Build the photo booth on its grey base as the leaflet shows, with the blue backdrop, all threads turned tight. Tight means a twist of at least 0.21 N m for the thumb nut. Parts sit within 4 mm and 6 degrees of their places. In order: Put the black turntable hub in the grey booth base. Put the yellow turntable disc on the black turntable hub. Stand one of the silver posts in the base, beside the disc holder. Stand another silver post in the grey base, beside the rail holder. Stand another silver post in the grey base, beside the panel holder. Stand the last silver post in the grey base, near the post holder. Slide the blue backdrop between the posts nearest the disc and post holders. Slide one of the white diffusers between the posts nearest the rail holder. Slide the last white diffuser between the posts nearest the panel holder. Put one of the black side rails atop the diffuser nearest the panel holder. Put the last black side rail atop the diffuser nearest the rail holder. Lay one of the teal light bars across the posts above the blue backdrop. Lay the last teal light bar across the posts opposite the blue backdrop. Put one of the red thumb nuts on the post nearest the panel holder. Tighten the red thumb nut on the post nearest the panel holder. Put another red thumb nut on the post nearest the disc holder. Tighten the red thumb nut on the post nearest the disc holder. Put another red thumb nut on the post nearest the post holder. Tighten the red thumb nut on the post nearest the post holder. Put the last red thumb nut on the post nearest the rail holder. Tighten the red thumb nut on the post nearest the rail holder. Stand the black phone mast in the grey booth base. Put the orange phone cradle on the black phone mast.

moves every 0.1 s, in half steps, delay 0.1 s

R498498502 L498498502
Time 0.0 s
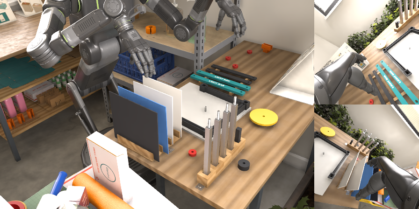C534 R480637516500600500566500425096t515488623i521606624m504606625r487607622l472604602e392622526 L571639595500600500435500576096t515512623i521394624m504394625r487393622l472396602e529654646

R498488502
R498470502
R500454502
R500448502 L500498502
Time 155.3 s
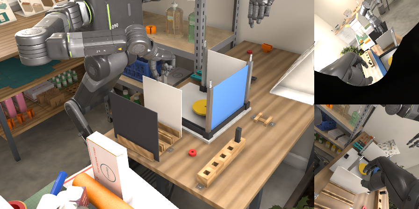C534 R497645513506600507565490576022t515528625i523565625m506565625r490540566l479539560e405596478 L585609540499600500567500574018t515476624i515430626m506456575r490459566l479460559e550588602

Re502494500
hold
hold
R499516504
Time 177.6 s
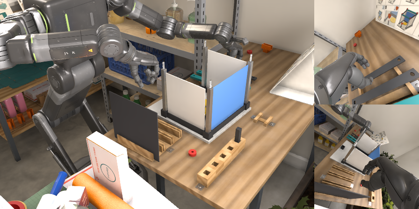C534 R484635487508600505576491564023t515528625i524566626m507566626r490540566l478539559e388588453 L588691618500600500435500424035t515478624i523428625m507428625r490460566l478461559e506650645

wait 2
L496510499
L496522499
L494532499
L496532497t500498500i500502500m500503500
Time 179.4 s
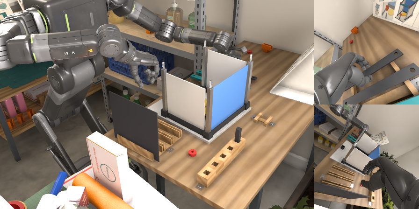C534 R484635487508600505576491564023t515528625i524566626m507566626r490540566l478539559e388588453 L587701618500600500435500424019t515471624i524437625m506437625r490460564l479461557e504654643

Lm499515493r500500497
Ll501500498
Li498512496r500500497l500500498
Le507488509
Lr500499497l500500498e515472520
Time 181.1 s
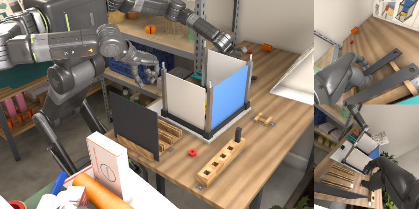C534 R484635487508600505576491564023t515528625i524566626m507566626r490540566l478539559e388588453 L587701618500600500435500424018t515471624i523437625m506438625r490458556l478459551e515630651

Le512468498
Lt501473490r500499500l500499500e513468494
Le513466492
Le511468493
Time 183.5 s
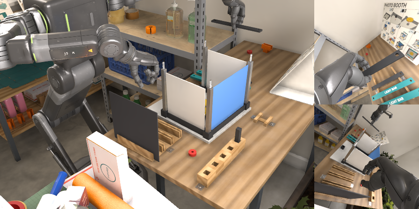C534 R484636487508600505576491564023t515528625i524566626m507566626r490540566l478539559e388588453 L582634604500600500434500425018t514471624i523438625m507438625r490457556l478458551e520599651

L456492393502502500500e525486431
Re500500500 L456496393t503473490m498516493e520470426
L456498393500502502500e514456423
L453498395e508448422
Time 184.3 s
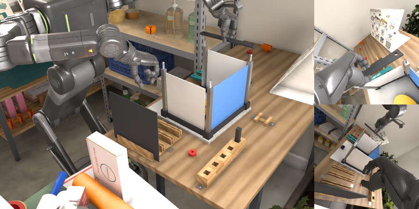C534 R484636487508600505576491564023t515528625i524566626m507566626r490540566l478539559e388588453 L564633562500600501433500426018t514471624i523438625m505438625r490457556l478458551e526585621

L429496410e477442414
L425496413500502500500e473452416
L421496415500502502500e471462415
L420498419e469470417
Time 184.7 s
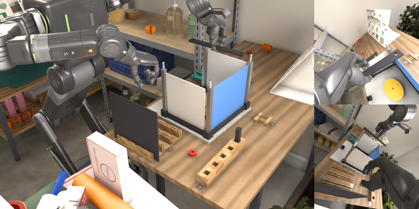C534 R484636487508600505576491564023t515528625i524566626m507566626r490540566l478539559e387588453 L550633544501600501432501427018t514471624i523438625m505438625r490457556l478458551e522574604

L420498419500502500500e468482421
L420498421500504500500e461482416
L418498418e455484415
L422496421e452490419
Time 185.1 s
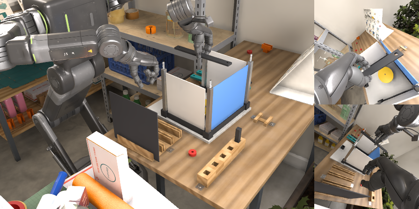C534 R484636487508600505576491564023t515528625i524566626m507566626r490540566l478539559e387588453 L534633528500600501431501428018t514471624i523438625m505438625r490457556l478458551e515569588

L431500430e459504428
L445504446
L464512467
L480522483
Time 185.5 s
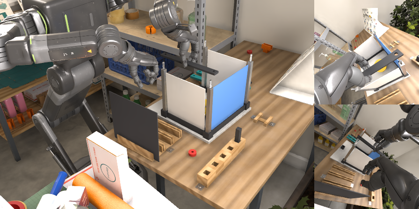C534 R484635486508600505576491564023t515528625i524566626m507566626r490540566l478539559e387588453 L521634514500600501431501428018t514471624i523438625m505438625r490457556l478458551e506569574

L492518497
Lt503473490m500517492
L500498502498502500500
hold
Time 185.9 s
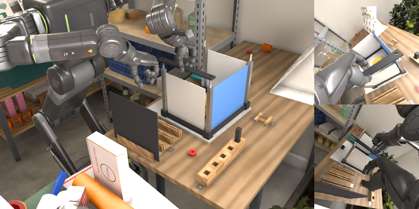C534 R484636487508600505576491564023t515528625i524566626m507566626r490540566l478539559e388588453 L520637513500600500430500428018t514471624i523438625m506438625r490457556l478458551e505571571

hold
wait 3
L501498508
hold
L501498506
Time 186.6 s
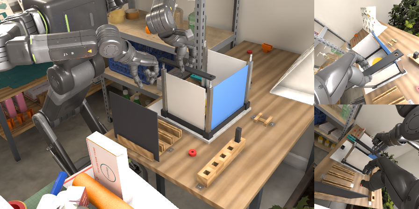C534 R484636486508600505576491564023t515528625i524566626m507566626r490540566l478539559e387588453 L520637513500600500430500429018t514471624i523438625m506438625r490457556l478458551e506571571

hold
hold
L499500504502500502500
L501500504
L501504504501498504500
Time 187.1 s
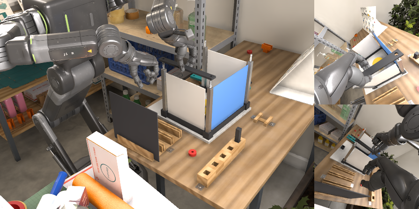C534 R484636486508600505576491564023t515528625i524566626m507566626r490540566l478539559e387588453 L520637513500600500430500429018t514471624i523438625m506438625r490457556l478458551e506571571

L501506504
L499510504
L499510504
L499510504
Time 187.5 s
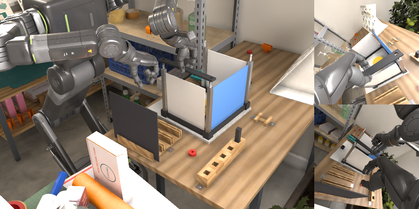C534 R484636486508600505576491564023t515528625i524566626m507566626r490540566l478539559e387588453 L520639513498600501431499428018t514471624i523438625m506438625r490457556l478458551e506572571

L500510502
L500510502
L500510502
L499510504
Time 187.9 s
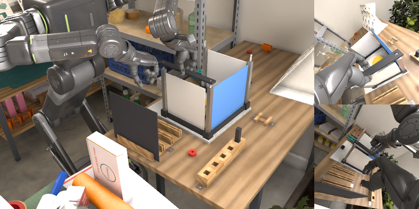C534 R484636486508600505576491564023t515528625i524566626m507566626r490540566l478539559e387588453 L520641513498600501431499428018t514471624i523438625m506438625r490457556l478458551e507574571

L499512504
L499512504
L499510504
L500510502
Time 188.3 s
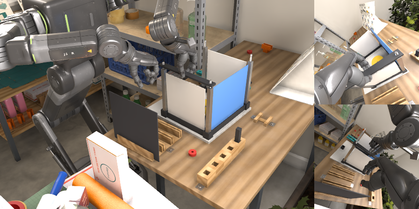C534 R484636486508600505576491564023t515528625i524566626m507566626r490540566l478539559e387588453 L520644514498600501431499428018t514471624i523438625m506438625r490457556l478458551e507575570

L500510502
L500510502t504473490i499511497m499517491
L499510504
L497508504
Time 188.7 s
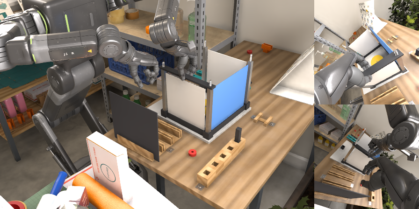C534 R484636486508600505576491564023t515528625i524566626m507566626r490540566l478539559e387588453 L520646513498600501431499428018t515471624i523438625m507438625r490457556l478458551e507576570

hold
L500498502
hold
hold
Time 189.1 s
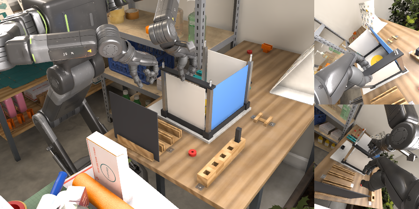C534 R484635486508600505576491564023t515528625i524566626m507566626r490540566l478539559e387588453 L520646514498600501431499428018t515471624i523438625m507438625r490457556l478458551e507577570

hold
hold
hold
Lt501479493i499508497m499512494
Lt500493498i500503499m499504498
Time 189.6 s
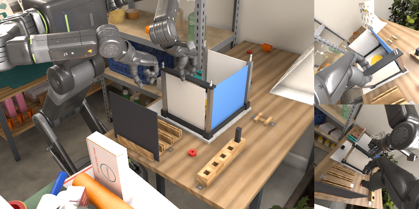C534 R484635486508600505576491564023t515528625i524566626m507566626r490540566l478539559e387588453 L520646513498600501430499428018t516471624i523438625m507438625r490457556l478458551e507577570

Lt500501500i500499500m500499500
Lt500501500i500499500m500499500
Lt500501500i500498500m500498500
Lt500502500i500497500m500498500
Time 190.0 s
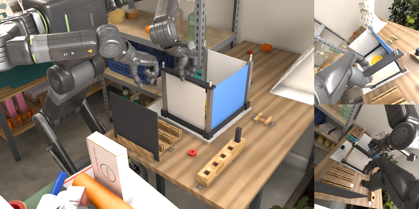C534 R484636486508600505576491564023t515528625i524566626m507566626r490540566l478539559e387588453 L520647513498600501431499428022t515474625i524436625m507436625r490457556l478458551e507577570

Lt500505500i500494500m500494500r500501501l500501501
Lt500505500i500493500m500493500r500500503l500500503
Lt500503500r500501504l500501504
Lr500503504l501502506
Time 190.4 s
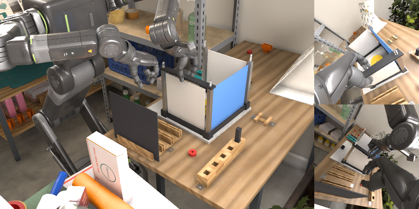C534 R484636486508600505576491564023t515528625i524566626m507566626r490540566l478539559e387588453 L520647513498600501431499428033t515478624i524430625m507430625r490458558l477458553e507577570

Lr500502505
Lr500500504l501500502
Lr500499503l501500502
Lr500500502
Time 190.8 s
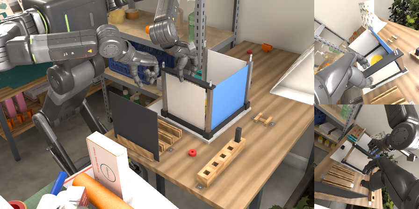C534 R484635486508600505576491564023t515528625i524566626m507566626r490540566l478539559e387588453 L520647513498600501431499428035t515479624i524428625m507429625r490459564l478460558e507577570

Lr500500502
Ll500501501
L499486504r500500501
L499462504
L503442508
L508436517
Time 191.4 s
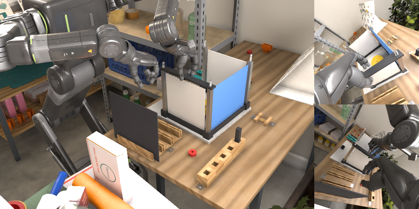C534 R484636486508600505576491564023t515528625i524566626m507566626r490540566l478539559e387588453 L520644514498600501430499428035t515479624i524428625m507429625r490460566l478461560e507575570

L521450539
L539474568e528476560
L555498590e538484580
L560508599500498500500
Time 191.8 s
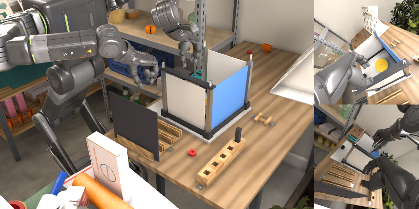C534 R484635486508600505576490564023t515528625i524566626m507566626r490540566l478539559e387588453 L524634520498600501431499428035t515479624i524428625m507429625r490460566l478461560e510570578

L561512601
L559510601500498498500
L558510598500498498500e524500590
L558510598
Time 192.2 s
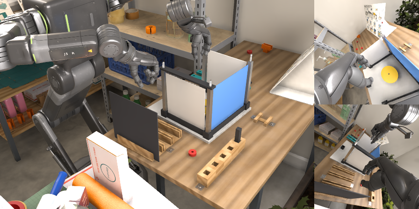C534 R484635487508600505576491564023t515528625i524566626m507566626r490540566l478539559e387588453 L536637539498600501431499427035t515479624i524428625m507429625r490460566l478461560e518569596

L558510596500498500500
L558512598
L558510598500498498500e507512586
L558512598e501512583
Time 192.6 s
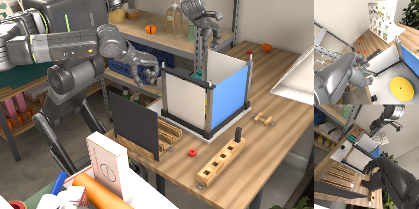C534 R484635487508600505576491564023t515528625i524566626m507566626r490540566l478539559e387588453 L548639558498600500432499427035t515479624i524428625m507429625r490460566l478461560e521571615

L558508596500498498500e497514580
L558510596
L558508596
L558512598500498498500e493542580
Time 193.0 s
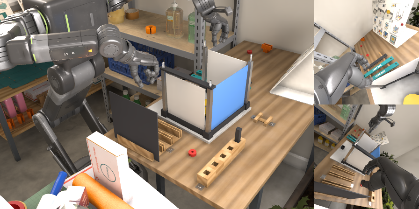C534 R484635487508600505576491564023t515528625i524566626m507566626r490540566l478539559e387588453 L560642577499600500433500426035t515479624i524428625m507429625r490460566l478461560e521574632

L558514596e494556574
L554522594500496498500e491554567
L551538585e491554555
L543560572e492552541
